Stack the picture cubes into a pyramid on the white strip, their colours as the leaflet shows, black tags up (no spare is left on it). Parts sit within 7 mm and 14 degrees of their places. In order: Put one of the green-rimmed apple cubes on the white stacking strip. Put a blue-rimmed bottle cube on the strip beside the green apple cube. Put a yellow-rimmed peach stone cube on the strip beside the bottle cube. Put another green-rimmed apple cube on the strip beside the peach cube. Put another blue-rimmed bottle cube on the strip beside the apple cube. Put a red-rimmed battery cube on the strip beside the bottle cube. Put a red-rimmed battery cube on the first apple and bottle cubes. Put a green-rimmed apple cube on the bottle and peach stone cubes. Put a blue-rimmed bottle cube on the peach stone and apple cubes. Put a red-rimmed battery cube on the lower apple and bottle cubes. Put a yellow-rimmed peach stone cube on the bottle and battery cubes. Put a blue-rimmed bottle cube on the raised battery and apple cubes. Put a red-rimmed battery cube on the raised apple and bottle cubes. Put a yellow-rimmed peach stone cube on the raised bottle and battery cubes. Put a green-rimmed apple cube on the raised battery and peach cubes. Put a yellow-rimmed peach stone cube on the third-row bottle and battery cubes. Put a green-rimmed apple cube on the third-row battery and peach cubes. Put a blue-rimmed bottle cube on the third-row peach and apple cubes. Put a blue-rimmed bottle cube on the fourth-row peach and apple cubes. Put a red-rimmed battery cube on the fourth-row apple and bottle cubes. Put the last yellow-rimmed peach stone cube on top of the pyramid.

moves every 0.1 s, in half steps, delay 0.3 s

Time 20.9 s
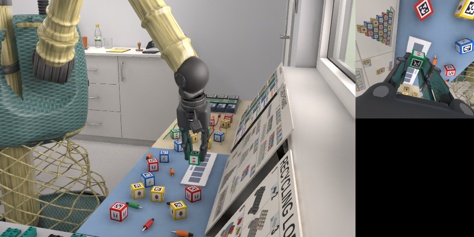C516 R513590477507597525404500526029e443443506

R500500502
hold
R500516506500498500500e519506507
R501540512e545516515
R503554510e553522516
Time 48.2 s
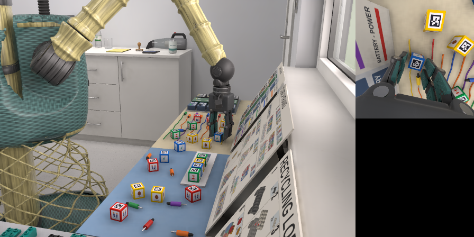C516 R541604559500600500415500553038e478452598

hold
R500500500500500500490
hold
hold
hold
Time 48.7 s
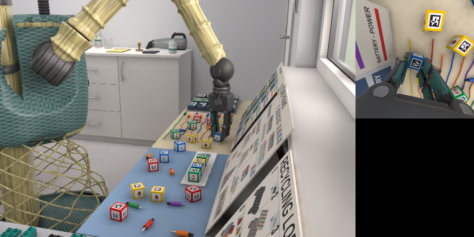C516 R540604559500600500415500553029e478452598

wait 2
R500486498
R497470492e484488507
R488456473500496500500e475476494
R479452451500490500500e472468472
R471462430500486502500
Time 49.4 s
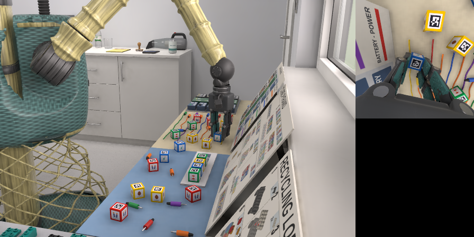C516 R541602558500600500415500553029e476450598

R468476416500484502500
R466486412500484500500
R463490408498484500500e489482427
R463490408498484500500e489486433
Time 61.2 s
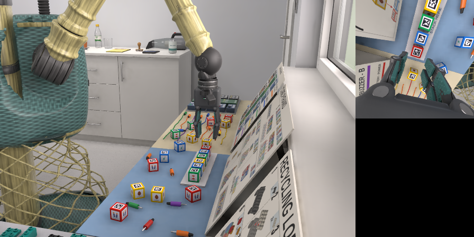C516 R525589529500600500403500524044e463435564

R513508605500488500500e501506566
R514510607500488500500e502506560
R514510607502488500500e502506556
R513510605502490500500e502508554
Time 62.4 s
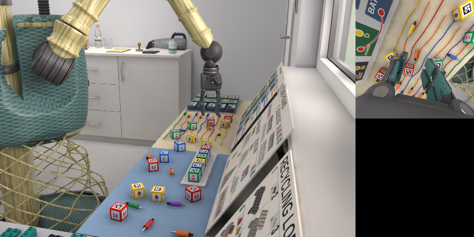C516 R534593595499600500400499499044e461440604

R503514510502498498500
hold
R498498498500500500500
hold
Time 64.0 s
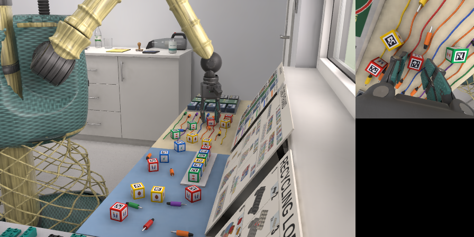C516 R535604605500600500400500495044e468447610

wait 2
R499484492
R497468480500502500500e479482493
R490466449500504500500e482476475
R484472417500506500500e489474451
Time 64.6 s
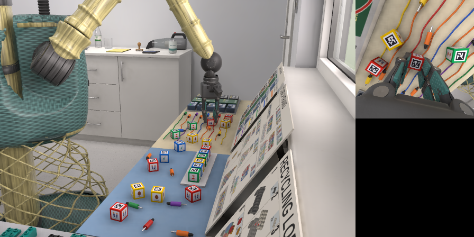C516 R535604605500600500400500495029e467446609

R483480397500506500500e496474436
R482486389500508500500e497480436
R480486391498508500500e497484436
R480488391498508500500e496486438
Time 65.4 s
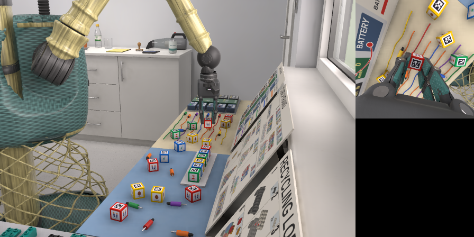C516 R529595570500600501400500504029e464438587

R480488391498508500500e494494446
R480486391498508500500e492496442
R480486391498508500500e490498443
R482486389498508500500e492500442
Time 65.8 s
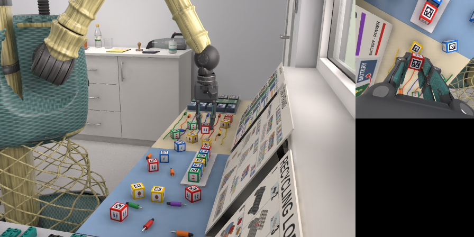C516 R525592545500600501400500510029e462435571

R482486389498508500500e492500442
R482486389498508500500e490502443
R480488391498508500500e490506445
R482486393498508500500e490506447
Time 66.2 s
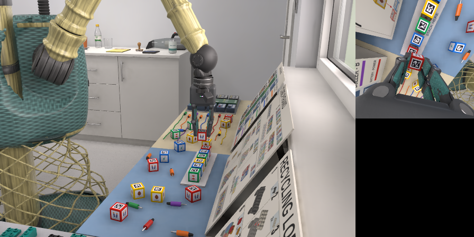C516 R521589521500600501401500516029e460434557

R483488397498508500500e492508448
R483492407498508500500e495510452
R488506437e501512464
R494516468
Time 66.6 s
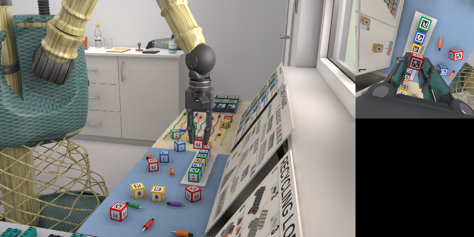C516 R516586493500600501403500523029e456436540

R499512488
hold
hold
hold
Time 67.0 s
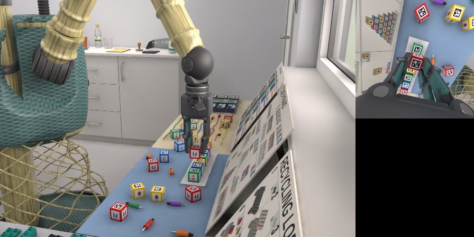C516 R514588481500600501403500525029e457438534

R500500502
hold
R502508504
R502522506500502500500
R502530504
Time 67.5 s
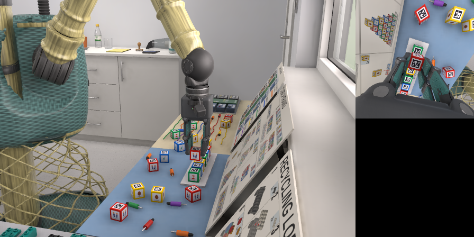C516 R514588481500600500403500525029e457438534

R500528500
R498520500
R498512502
R500506502500500500515
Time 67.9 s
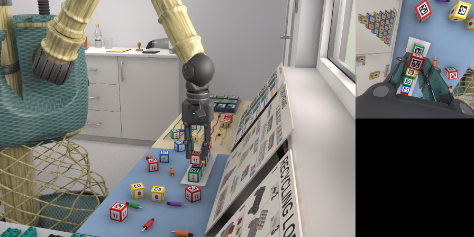C516 R514593482500600500403500526029e460440533

hold
hold
hold
R498498500
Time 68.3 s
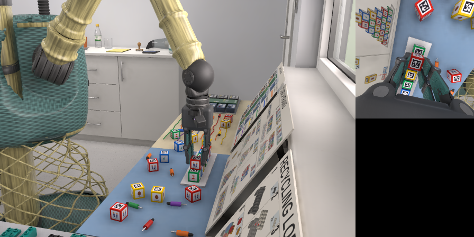C516 R514596482500600500403500526034e461442531

hold
hold
hold
R500482500
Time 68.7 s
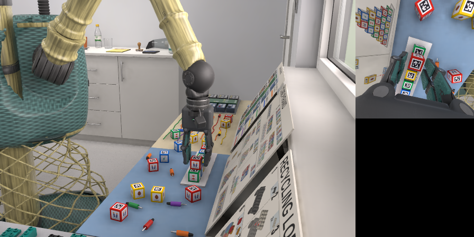C516 R514596482500600500403500526044e461442531

R498464502
R497440510500498500500e474470534
R495424520500496500500
R493432541500492500500
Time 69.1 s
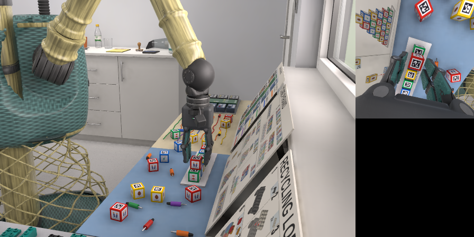C516 R514593482500600500403500526044e459440532

R488454559500488500500
R485482577500486500500
R484502589500484500500e485480547
R483514595500482502500
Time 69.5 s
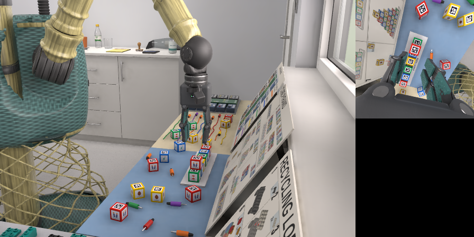C516 R513580488500600500402500522044e453434539

R481520600500480502500
R481520600500480500500
R481520600502480500500e491492537
R481520602502480500500e495494538
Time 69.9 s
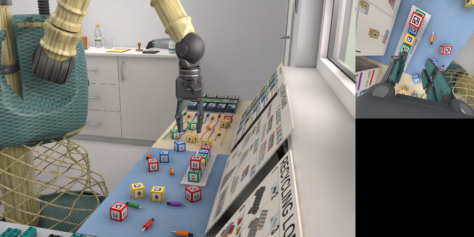C516 R509581511500600499400500507044e448428552

R483522601502480500500
R483520599502482500500
R481520600502482500500
R481520600502480500500e501500542
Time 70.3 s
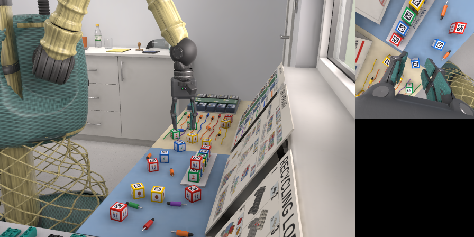C516 R505585530500600499400500493044e447427559

R481522598502480500500e505502544
R482522591502482500500e507504536
R486522581502484500500e510506527
R490526555502490500500e517510513
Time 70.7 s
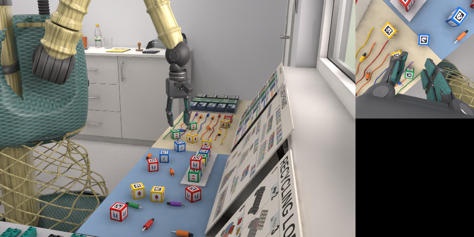C516 R501590552500600499402500478044e447426569

R496526526502496500500e522512498
R501516508e515508491
Re505502492
hold
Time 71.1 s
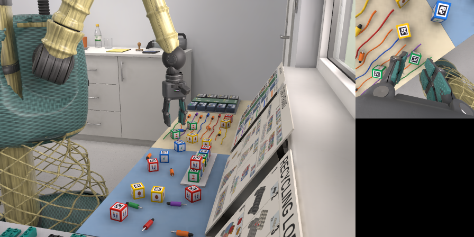C516 R498596567500600499405500469044e449428577

hold
hold
hold
R498516500
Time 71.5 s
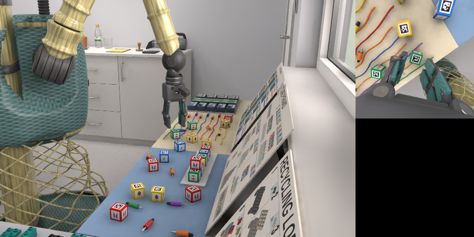C516 R498597567500600500405500469044e451429576

R498534500
R500536500
R500526500
R498512502
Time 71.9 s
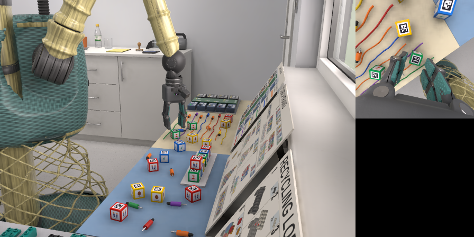C516 R498601567500600500405500469044e455431575

R498504502
hold
R500500500500498500477
hold
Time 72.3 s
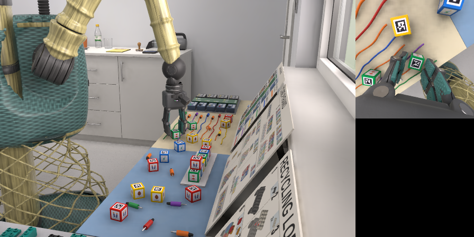C516 R498604567500600500405500469044e459433574

hold
hold
hold
hold
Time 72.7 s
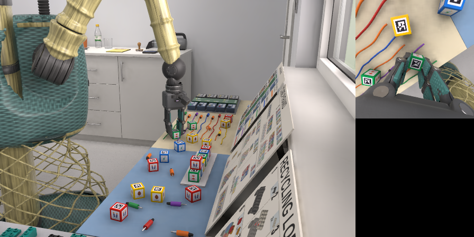C516 R498604567500600500405500468029e459433574

R500484498500502500490
R503468488500504500500
R507456461500508500500
R515456433500514500500
R522466414500518500500e480490471
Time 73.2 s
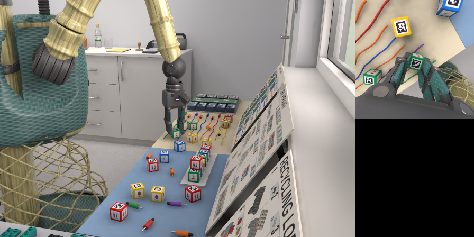C516 R498602567500600500405500469029e458432574

R523476404498520500500e494498472
R525480402498522500500
R523480398498522500500
R523480396498522500500
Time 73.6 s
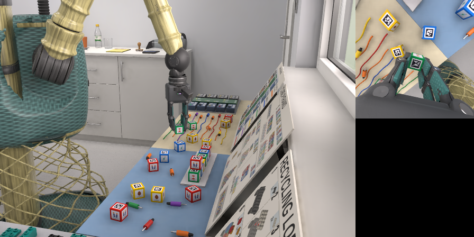C516 R502594551500600501402500480029e451428568

R523480398498522500500e510508471
R525480398498522500500e514510475
R525482398498522500500e514512469
R523482398498522500500e514514467
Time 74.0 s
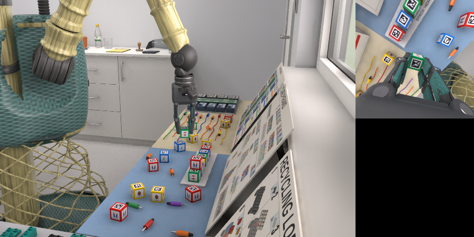C516 R508589526500600501400500499029e451429555

R523482400498522500500e514516467
R523484406498522500500
R520488416498518500500
R512502445498512500500
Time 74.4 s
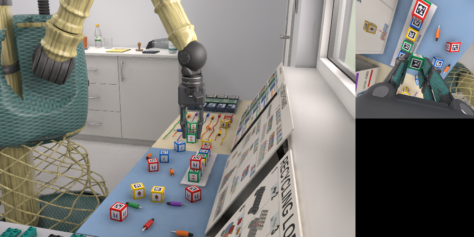C516 R512585506500600501401500513029e453431549

R506514474
R503512492498502498500
hold
hold
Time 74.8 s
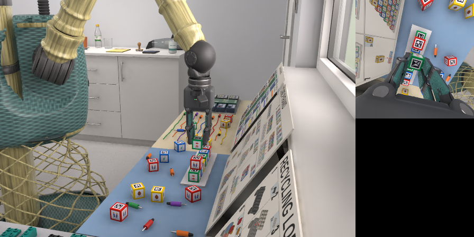C516 R516585490500600501403499525029e457436541

hold
hold
hold
R500520504
R502540506
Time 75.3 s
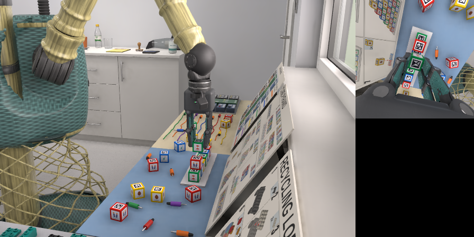C516 R516586490500600500403500526029e457436541

R502544502
R500532500500500500500
R496520500e516512495
R498512500500500500515
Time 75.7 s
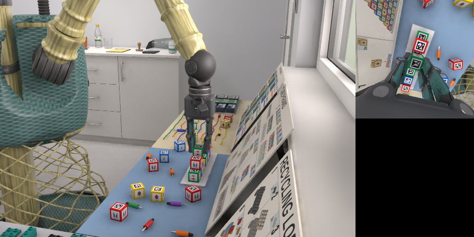C516 R517593490500600500403500526029e461439538

hold
hold
hold
R500498502
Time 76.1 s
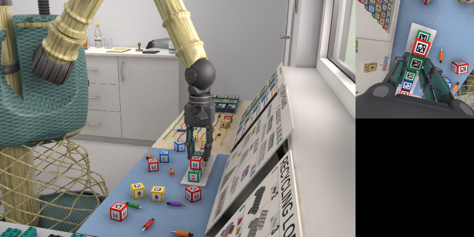C516 R516596490500600500403500526042e463441537

hold
hold
R500486500
R498468502
R496442502
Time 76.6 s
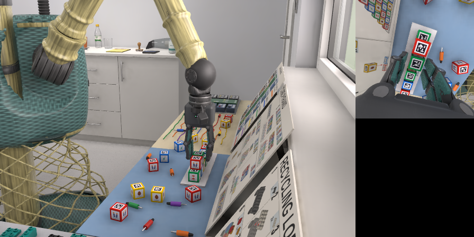C516 R516596490500600500403500526044e463441537

R490426505500498500500
R471436512500494500500
R449462522500492500500e452464525
R436496537500488500500
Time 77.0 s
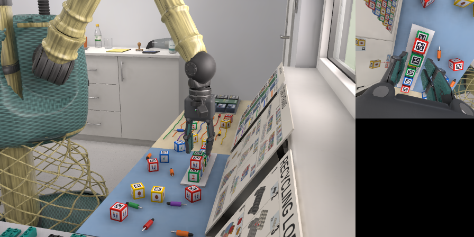C516 R516589490500600500403500526044e459437540

R431522551500484502500
R434538561500484502500
R445546566500486500500
R452548564500488500500
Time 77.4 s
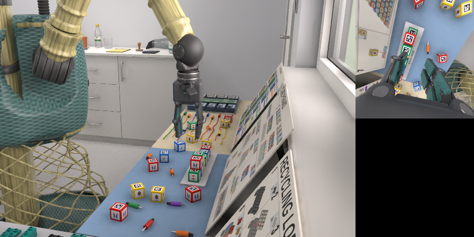C516 R507581495501600500402500519044e448430544

R460546553500488502500
R474538534
R487528515500498500500e518512495
R496514504e510508497
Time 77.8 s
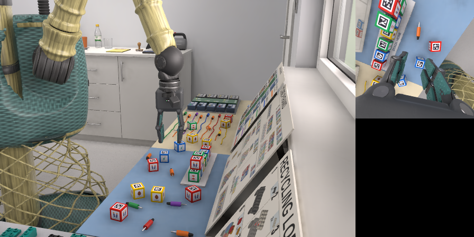C516 R494591509500600500400500508044e445428544

Re504502498
R500498502
R502500502500498500500
R502504502
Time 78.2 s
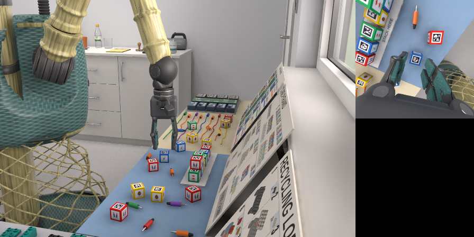C516 R490597513500600500400500505044e449430544

R500516502500498500500
R498530504500496500500
R496534502
R498526500
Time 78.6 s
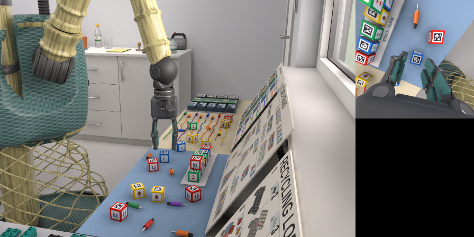C516 R490597514500600500400500504044e449430544

R498512500
hold
hold
R500500502500500500477
